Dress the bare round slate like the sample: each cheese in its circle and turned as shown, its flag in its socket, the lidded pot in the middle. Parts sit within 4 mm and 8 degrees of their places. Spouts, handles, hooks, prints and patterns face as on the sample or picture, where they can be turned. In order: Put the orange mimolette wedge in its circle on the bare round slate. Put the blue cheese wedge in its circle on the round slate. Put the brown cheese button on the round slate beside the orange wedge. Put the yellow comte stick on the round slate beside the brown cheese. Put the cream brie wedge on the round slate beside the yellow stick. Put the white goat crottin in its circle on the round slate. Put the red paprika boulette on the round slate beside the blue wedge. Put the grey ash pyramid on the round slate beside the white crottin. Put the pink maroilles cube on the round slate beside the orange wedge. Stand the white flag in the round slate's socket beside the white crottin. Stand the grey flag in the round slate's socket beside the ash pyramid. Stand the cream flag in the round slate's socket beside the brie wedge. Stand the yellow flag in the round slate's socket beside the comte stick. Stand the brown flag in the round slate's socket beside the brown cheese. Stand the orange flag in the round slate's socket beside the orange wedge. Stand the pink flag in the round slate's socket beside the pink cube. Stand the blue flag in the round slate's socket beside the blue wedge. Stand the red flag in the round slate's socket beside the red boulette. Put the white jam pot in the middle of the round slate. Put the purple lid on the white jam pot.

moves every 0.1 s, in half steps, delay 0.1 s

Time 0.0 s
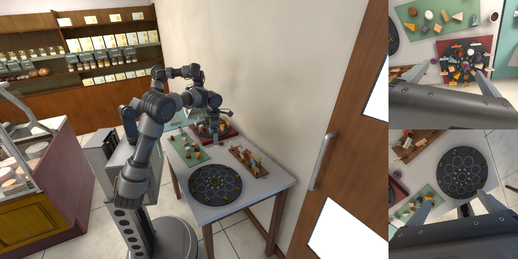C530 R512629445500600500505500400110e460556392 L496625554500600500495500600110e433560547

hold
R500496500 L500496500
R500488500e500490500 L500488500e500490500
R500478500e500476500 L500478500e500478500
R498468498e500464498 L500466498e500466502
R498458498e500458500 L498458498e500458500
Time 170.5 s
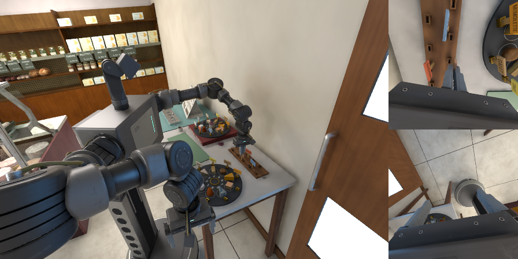C530 R485632319500600500405500470110e440545281 L557678471500600500403500475004e520577511

L470432408500478500500
L464460385500470500500
L462480375500462500500
L460496373500456502500
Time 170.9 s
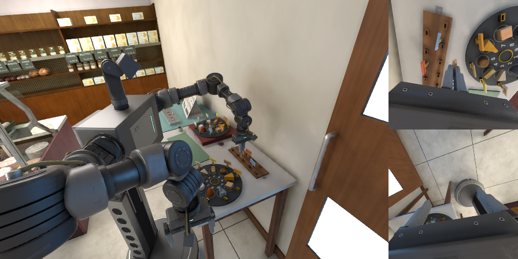C530 R485632318500600500405500470110e440545281 L553666456500600500408500462004e521573503

L458502371500454502500e509510396
L458508371500458500500e503508392
L460518377500464498500e495504387
L465540393500472500500e493524397
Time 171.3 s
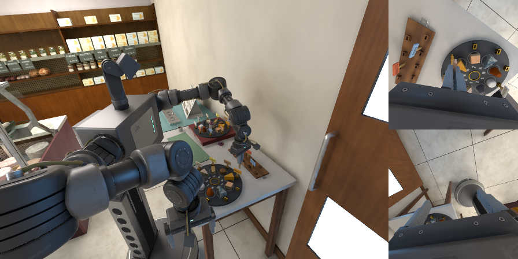C530 R485632318500600500405500470110e440545281 L545666431500600500423500437004e523574483

L473558420500480500500
L485560455498488500500
L495548484498494498500
L500530500
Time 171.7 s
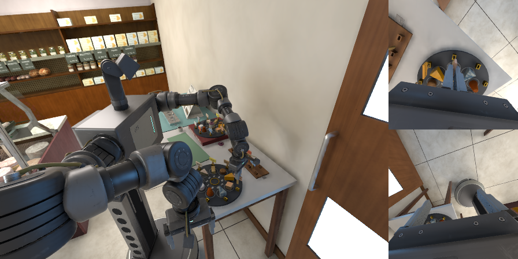C530 R485632318500600500405500470110e440545281 L539676414500600501433500425004e522581467

L500520502
L500510500500500500500
L498506500
L500502500
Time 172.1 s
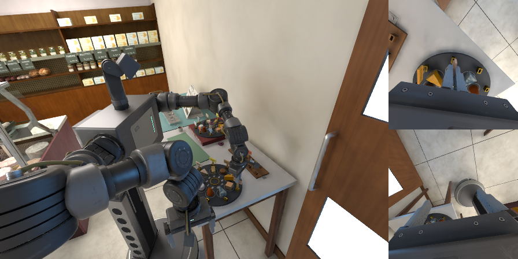C530 R485632319500600500405500470110e440545281 L539680414500600500434500425004e522584466

hold
hold
hold
hold
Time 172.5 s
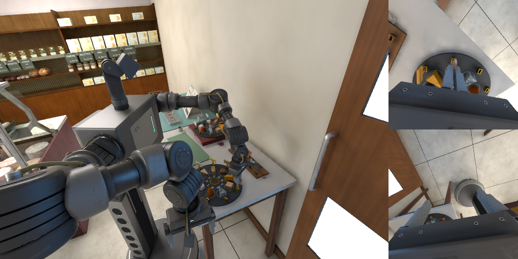C530 R485632318500600500405500470110e440545281 L539681414500600500434500425004e522585466

L500502500
L500506500
L500510502
L500510502
